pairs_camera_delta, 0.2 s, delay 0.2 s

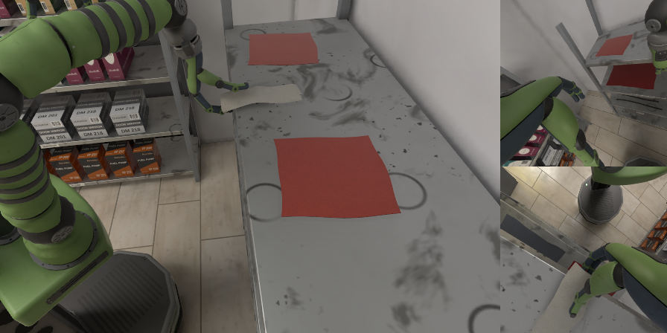R -39 -178 799, 82 30 49, -55 63 54, 59, tips 15 3 145, 23 77 144, 6 77 144. L -444 -346 738, 4 69 72, -62 58 -52, 118, tips 15 27 141, 23 -110 144, 6 -110 144. Camera 1765, -4 -69 -72

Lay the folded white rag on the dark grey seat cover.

R: position x=-6 y=+1 z=+0 rotation rx=+0.0 ry=+0.0 rz=+0.0 grip=-17 thumb thumb_x=+0 thumb_y=+10 thumb_z=+1 index index_x=+0 index_y=-8 index_z=+0 middle middle_x=+0 middle_y=-8 middle_z=+0 | L: position x=+0 y=+0 z=+0 rotation rx=+0.0 ry=+0.0 rz=-0.1
